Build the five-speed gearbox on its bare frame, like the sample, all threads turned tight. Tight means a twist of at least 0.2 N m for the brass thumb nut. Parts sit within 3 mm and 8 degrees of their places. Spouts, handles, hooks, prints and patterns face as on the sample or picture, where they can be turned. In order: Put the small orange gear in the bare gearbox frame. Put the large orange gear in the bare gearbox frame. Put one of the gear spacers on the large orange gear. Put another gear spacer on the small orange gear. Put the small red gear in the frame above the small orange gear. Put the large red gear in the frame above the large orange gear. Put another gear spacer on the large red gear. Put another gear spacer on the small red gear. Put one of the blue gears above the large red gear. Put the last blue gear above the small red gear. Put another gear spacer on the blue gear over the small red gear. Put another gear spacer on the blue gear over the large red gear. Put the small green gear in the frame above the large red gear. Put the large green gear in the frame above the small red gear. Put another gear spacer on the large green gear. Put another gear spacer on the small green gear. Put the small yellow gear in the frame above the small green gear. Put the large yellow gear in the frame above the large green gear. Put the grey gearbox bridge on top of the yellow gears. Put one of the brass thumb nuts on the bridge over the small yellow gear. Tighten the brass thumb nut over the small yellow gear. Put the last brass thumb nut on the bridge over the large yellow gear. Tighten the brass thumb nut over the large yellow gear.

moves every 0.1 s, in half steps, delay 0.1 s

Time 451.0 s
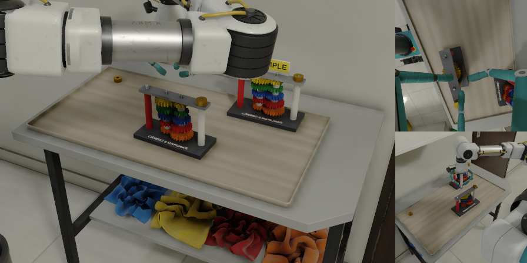C533 R483642528500600500594500534037t500475668i521513667m478513667e516578440

R407558599500464500500e459534613
R411562601502464501500e452536608
R415564602502464501500e447536605
R418566603502464501500e440536602
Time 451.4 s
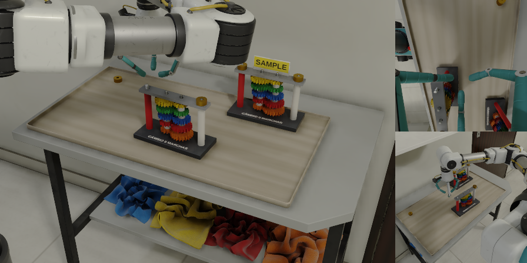C533 R468651544499600499585501552037t500475668i522513667m478513667e510583460

R422566604503466499500e432534601
R423566607503466499500e426532599
R426562610503466499500e418528599
R428562613503464499500e409526598
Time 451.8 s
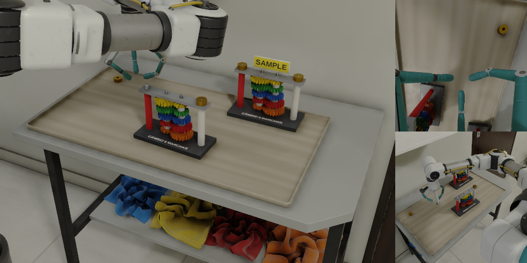C533 R456662562500600499573501568037t500475668i522513667m478513667e499588478

R431558616502464501500e400522595
R434554619502464501500e387516595
R438548620503466499500
R444538614503468499500
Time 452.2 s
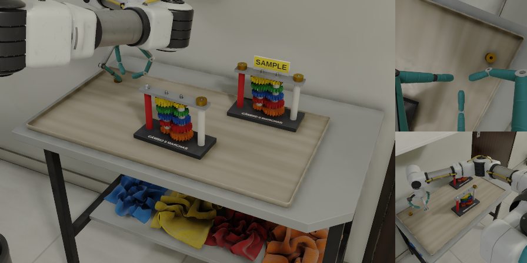C533 R445672581499600499558502581037t500475668i522513667m478513667e482592495

R452528602503472499500
R465518579503478499500
R475510555504486499500
R485504533503492499500
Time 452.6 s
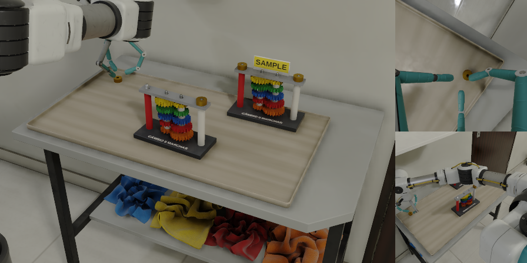C533 R437678597499600499545501589037t500475668i522513667m478513667e461592508

R492500518503494499500
hold
hold
hold
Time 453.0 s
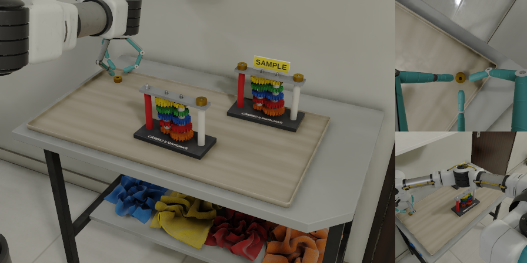C533 R436678601500600500542500591037t500475668i522513667m478513667e454592511

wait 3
R499498497
hold
hold
R499504497
R499514496
R499526496
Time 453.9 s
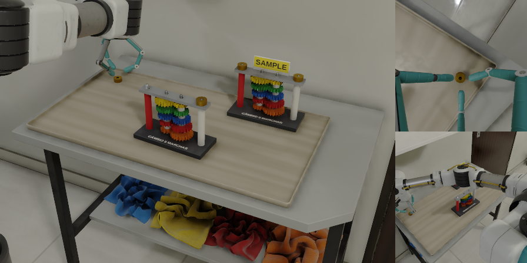C533 R436678601500600500542500591037t500475668i522513667m478513667e455592511

R499534497
R499530497
R499522497
R499512497
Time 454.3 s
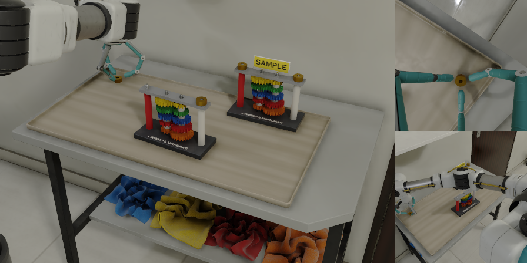C533 R437683601500600500542500591037t500475668i522513667m478513667e453595511

hold
hold
hold
hold
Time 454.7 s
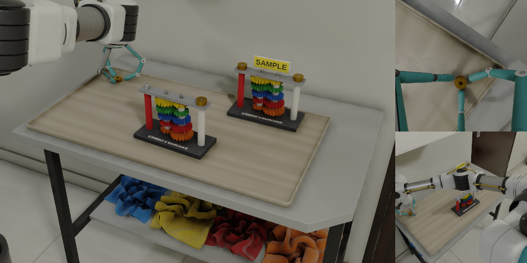C533 R437685601500600500542500591037t500475668i522513667m478513667e453596511

Rt500505500i496497500m504497500
hold
Rt500505500i496497500m504497500
Rt500505500i496498500m504498500
Rt500505500i496498500m504498500
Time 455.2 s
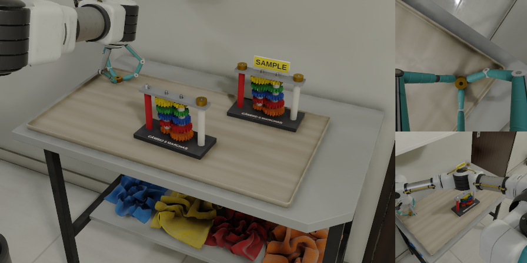C533 R437685601500600500542500591027t500481668i517510667m482510667e453596511

Rt500500499i500500501m504498500
Rt500502499i498498499m502499499
Rt500505497i495497497m504498497
Rt500507496i493496495m506497496
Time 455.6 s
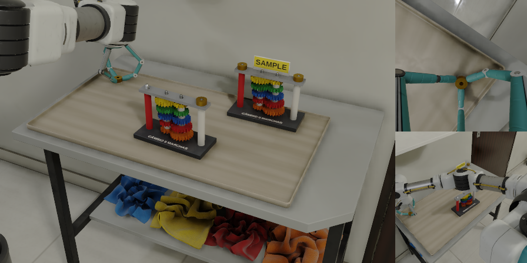C533 R437685601500600500542500591023t500482668i517509668m485509668e453596511

Rt500505498i494497497m505497498
R496490499t500503499m504497498
R496478499
R498454493500494500500t500504498i495496498m505497497e522476499
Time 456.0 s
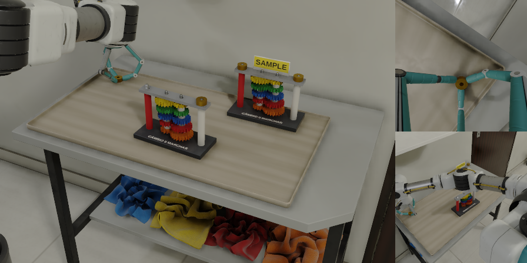C533 R437685601500600500542500591022t500483667i515510667m485509667e453596511

R501428484500484500500e545464492
R507408462500472500500e577458478
R510402434500462500500i495496497e602460461
R516406408500456500500e618462445
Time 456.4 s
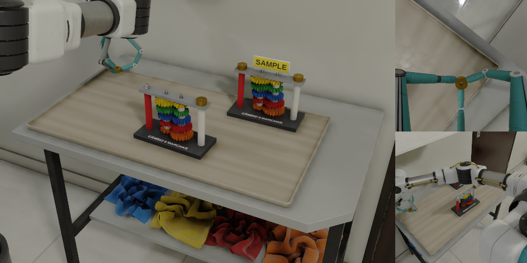C533 R437674597500600500533500594022t500483667i516509667m485508667e460591509

R524412392499452502500t500505497i494496496m506497497
R529420385497452501500t500506497i493495496m507497497
R534426383497452501500
R538430382498452499500
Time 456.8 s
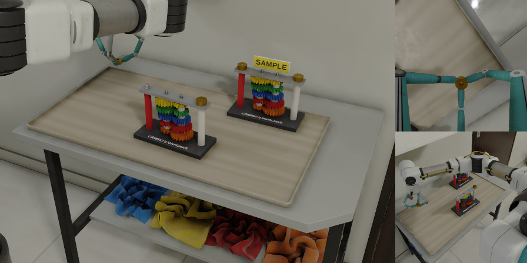C533 R441660581500600501507499600022t500484667i515509667m485509667e480585499

R543432381498452499500
R546432383498452499500
R550434384497452501500e578464408
R554438385497452501500e573464403
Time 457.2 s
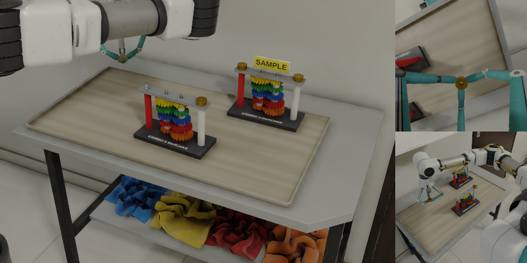C533 R449649561500600501480499598022t500484667i516509667m485509667e496580484

R558442385497452501500e570466395
R563452384498452499500
R565466383498452499500
R560488392498456499500
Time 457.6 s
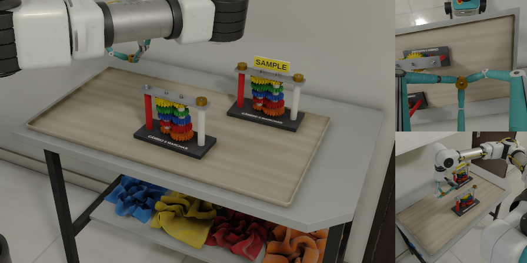C533 R459640543500600501454499589022t500484667i516509667m485509667e507575467

R549516405498460499500
R535536429498468499500
R519540458498476499500
R506532481498464499500
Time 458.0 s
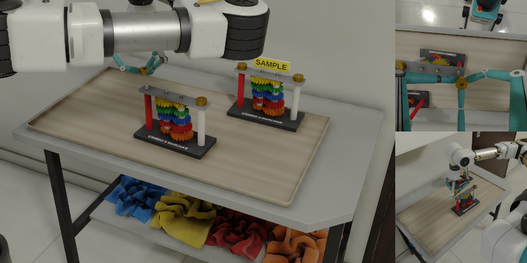C533 R467643528500600501436499577022t500484667i516509667m485509667e514575450

R500518494498434499500e501504492
R499506497498402499500e501496496
R496500499500382500500
R496498499500374500500
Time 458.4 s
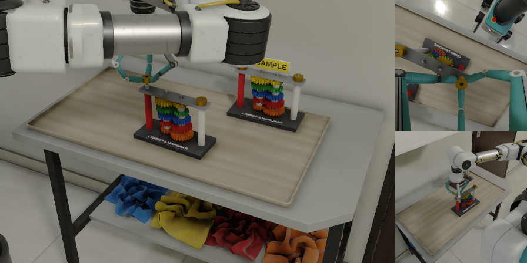C533 R468646526500600500412500547022t500484667i516509667m485509667e515577448

R497498501500372500500
R498498499500370500500e502494494
R498498499502370501500
R498496499502370501500m507496496
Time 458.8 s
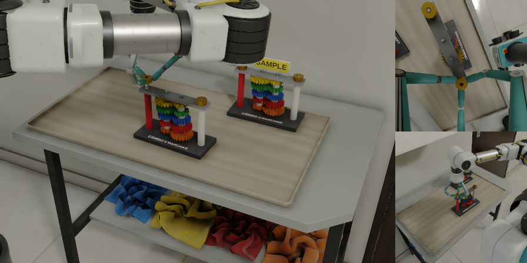C533 R468647526500600499403499477022t500484667i516509667m485509667e515576448

R496496499502372501500
R496498501500372500500e504494495
R496498499501372498500
R498498499501370498500
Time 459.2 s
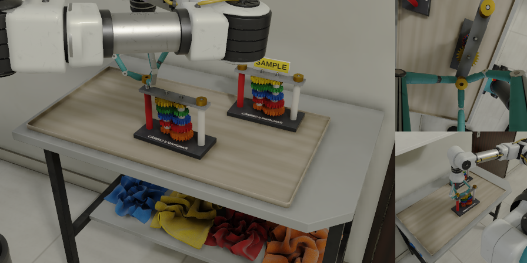C533 R468647526499600500442500418022t500484667i516509667m485509667e515575448

R498498499500370500500
R498496499500370500500
R498496499500372500500e502494494
R496498499502390501500
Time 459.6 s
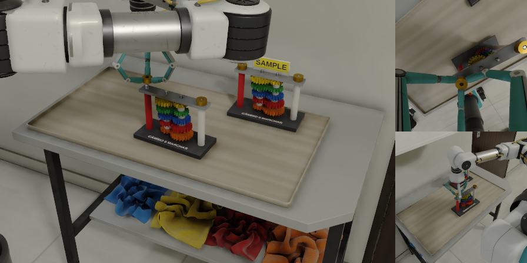C533 R468647526500600500512500401022t500484667i516509667m485509667e515575448

R496498499502426501500
R498498499500460500500
hold
hold
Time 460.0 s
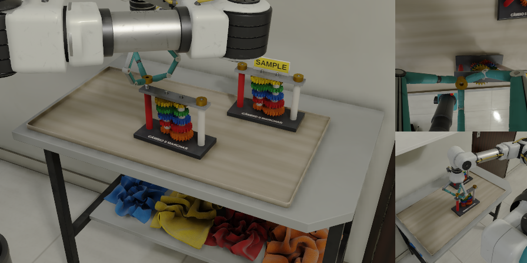C533 R468647526500600500551500414022t500484667i516509667m485509667e515574448

hold
R496496499
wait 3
R496500501
R496504501
R494506500
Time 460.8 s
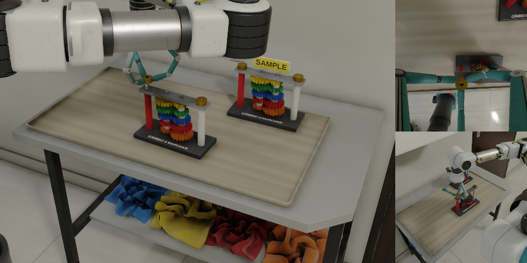C533 R468647526500600500552500414022t500484667i516509667m485509667e515574448

hold
R496502501
hold
hold
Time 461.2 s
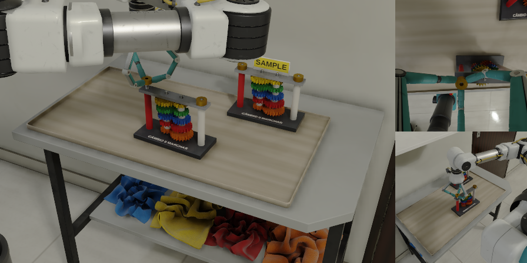C533 R467648526500600500552500414022t500484667i516509667m485509667e515575448

hold
R496502499
R496504499
R496510499
R496512499
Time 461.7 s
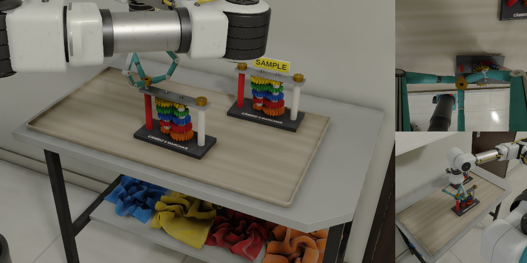C533 R467648526500600500552500414022t500484667i516509667m485509667e515575448

R496512499
R496510499
Rt500505498i492496496m506495497
hold
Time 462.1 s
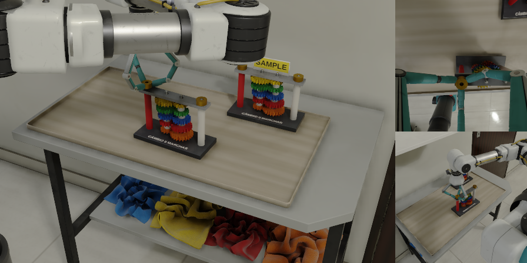C533 R467650526500600500552500414022t500484667i516509667m485509666e515576448

hold
R496500501500544500500t500506497i490495495m508495496
R496500501500590500500
R496500501500628500500e498506499
